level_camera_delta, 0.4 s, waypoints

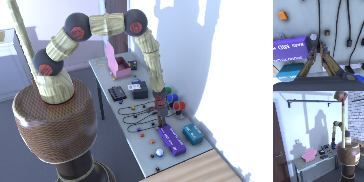R 178 969 849, 16 99 5, -30 0 95, 12. Base. Camera 992, 1 63 77, 100 -1 0

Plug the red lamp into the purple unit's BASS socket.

R475396487497543526489
